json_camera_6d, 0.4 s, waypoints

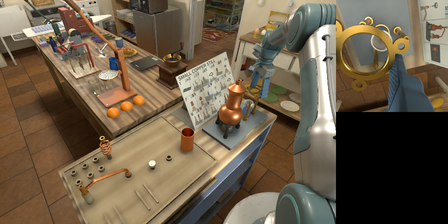R 436 -128 959, -1 67 74, -21 -72 66, 73. Base. Camera 738, -3 -75 -66
{"arm": {"position": [0.436, -0.128, 0.959], "rotation": [-0.977, 0.154, -0.148, -0.214, -0.722, 0.659], "gripper": 0.073}, "base": [0.000, 0.000, 0.000]}

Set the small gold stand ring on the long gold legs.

{"arm": {"position": [0.435, -0.113, 1.000], "rotation": [-0.984, 0.132, -0.121, -0.180, -0.733, 0.656], "gripper": 0.063}, "base": [0.000, 0.000, 0.000]}
